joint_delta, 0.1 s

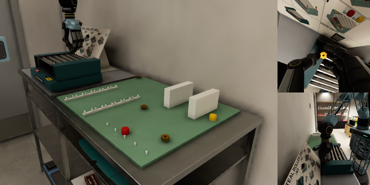R joints -19 44 -3 92 4 45 101, 758 207 168, 0 0 -100, 5 -100 0, 19, tips 0 -22 175, 30 11 176, 0 20 179, -30 11 176. Torso joints 672. Base. Camera -227 -853 384, 81 47 -36, 50 -86 0

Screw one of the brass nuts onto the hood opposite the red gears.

R450505430499565506713485t500508498i500500500m500491497r500500500 B500500500
